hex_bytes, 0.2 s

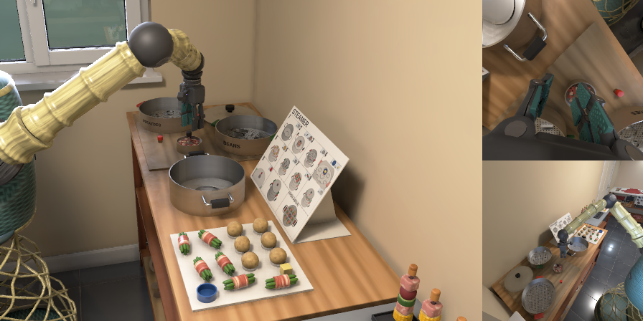R -157 770 1805, -1 100 0, -72 -1 70, 44. Base. Camera 927, 1 45 89, 100 -3 0

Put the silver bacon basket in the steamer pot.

6E39D78817FB7FE75D9AC800800800
